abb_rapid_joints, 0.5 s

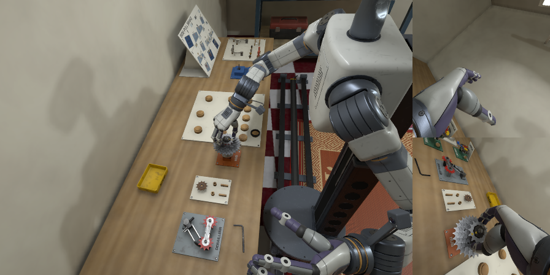R joints 44 23 -68 121 29 -79 36, 420 42 123, 2 -1 -100, 71 70 1, 56, tips 15 11 125, 24 82 126, 6 81 125, -10 41 61, -22 40 55. L joints -44 13 81 135 114 -22 30, 257 538 448, 95 -30 14, -24 -91 -35, 96, tips 15 12 123, 21 -106 124, 4 -106 125, -13 -107 122, -28 -104 102. Torso joints 777. Base. Camera 287 715 890, 21 -64 -74, -97 -21 -9
T_ROB_R: MoveAbsJ [43.7,23.3,-68.5,120.6,29.0,-79.3,35.9], vmax, fine, tool0;
T_ROB_R: g_MoveTo 55.6;
T_ROB_R: Set_thumb [14.8,11.0,124.6];
T_ROB_R: Set_index [23.7,82.0,125.8];
T_ROB_R: Set_middle [6.5,81.3,125.3];
T_ROB_R: Set_ring [-10.4,41.1,60.9];
T_ROB_R: Set_little [-21.7,40.3,55.1];
T_ROB_L: MoveAbsJ [-44.1,12.8,81.1,134.8,113.9,-22.1,29.7], vmax, fine, tool0;
T_ROB_L: g_MoveTo 96.0;
T_ROB_L: Set_thumb [15.0,12.0,123.1];
T_ROB_L: Set_index [21.1,-105.6,124.2];
T_ROB_L: Set_middle [4.0,-106.2,125.3];
T_ROB_L: Set_ring [-12.6,-106.9,121.5];
T_ROB_L: Set_little [-28.1,-104.4,102.2];
Set_torso [776.9];
Set_base [0.0,0.0,0.0];

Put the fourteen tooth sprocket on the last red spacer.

T_ROB_R: MoveAbsJ [43.5,23.4,-68.6,120.5,28.8,-78.9,35.8], vmax, fine, tool0;
T_ROB_R: g_MoveTo 41.0;
T_ROB_R: Set_thumb [14.9,14.5,124.5];
T_ROB_R: Set_index [23.3,80.9,125.7];
T_ROB_R: Set_middle [6.5,78.9,125.0];
T_ROB_R: Set_ring [-10.0,40.9,60.8];
T_ROB_R: Set_little [-21.0,40.2,55.3];
Set_base [0.0,-0.1,0.0];
